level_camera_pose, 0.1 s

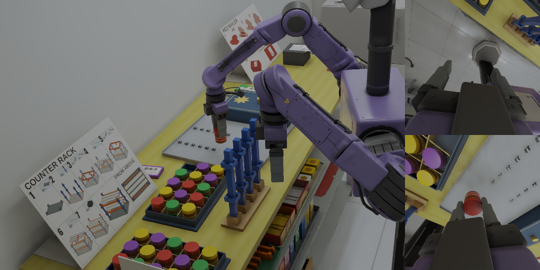R -33 905 1618, 1 100 0, -36 0 93, 41. L 107 688 1037, 0 100 0, 12 0 99, 94. Base. Camera 1035, -5 49 87, 99 11 0
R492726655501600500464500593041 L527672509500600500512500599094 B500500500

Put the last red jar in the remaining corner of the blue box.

R477728643500600501465499594032
